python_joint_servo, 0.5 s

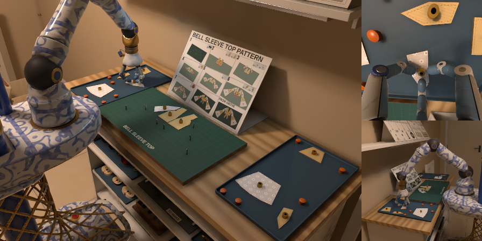R joints -27 44 -4 95 4 41 45, 518 204 15, 0 0 -100, 92 -40 1, 27, tips 0 -21 132, 18 10 133, -18 11 133. Torso joints 508. Base. Camera -215 -976 693, 55 63 -55, 75 -66 0
arm.servo_j([-0.474, 0.768, -0.075, 1.656, 0.073, 0.717, 0.780])
arm.gripper.move(0.027)
arm.move_thumb(0.000, -0.021, 0.132)
arm.move_index(0.018, 0.010, 0.133)
arm.move_middle(-0.018, 0.011, 0.133)
torso.move(0.508)
base.move(0.000, 0.000, 0.000)

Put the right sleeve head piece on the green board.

arm.servo_j([-0.474, 0.782, -0.074, 1.656, 0.075, 0.702, 0.779])
arm.gripper.move(0.024)
arm.move_thumb(0.000, -0.019, 0.132)
arm.move_index(0.016, 0.009, 0.133)
arm.move_middle(-0.016, 0.010, 0.133)
